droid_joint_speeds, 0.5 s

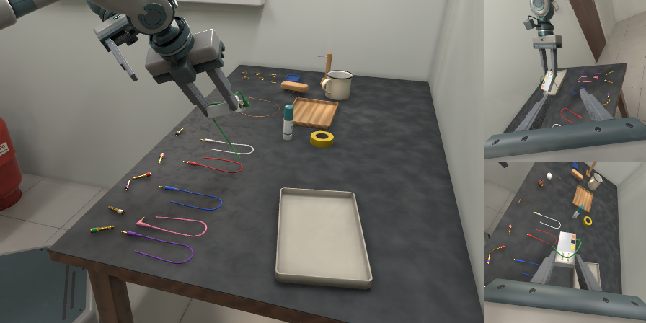R joints -22 141 3 109 -24 23 -66, 643 -366 213, 49 31 -82, 82 -47 31, 47. L joints 106 26 -98 124 -130 30 -150, 530 -160 246, 29 -85 -44, -90 -9 -43, 76. Torso joints 582. Camera 460 -1113 532, 25 83 -50, 96 -29 0

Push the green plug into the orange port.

[-0.19, 0.19, -0.04, -0.12, -0.41, -0.27, 1.10, 0.71, 0.00, 0.00, 0.00, 0.00, 0.00, 0.00, 0.00, 0.40, -0.001]
